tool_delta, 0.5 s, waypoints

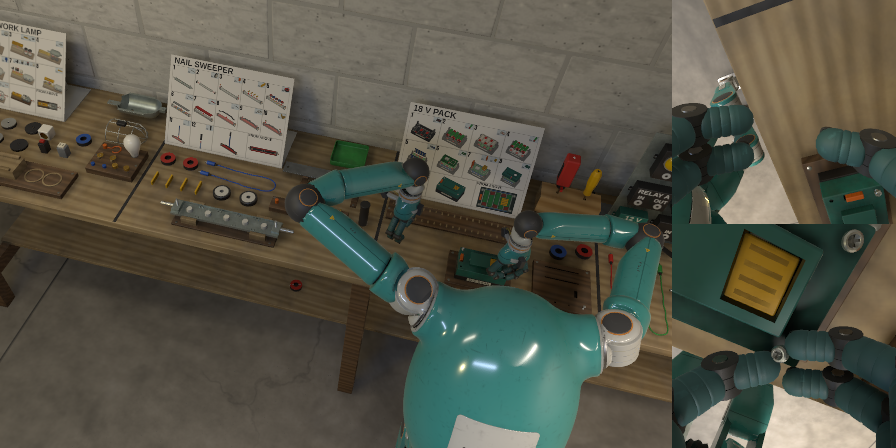R 566 1417 1032, 0 100 1, 97 0 26, 1, tips 0 -11 129, 12 9 131, -12 6 130. L 263 1313 1099, 0 100 0, 56 0 83, 33, tips 0 26 129, 12 -24 131, -12 -24 131. Base. Camera 1485, 5 76 65, 100 -6 0

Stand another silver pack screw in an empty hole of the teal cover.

R494507499500500500499t500501500i500498499m500499500 L500500500500500500501t500500500i500500500m500500500 B500500500
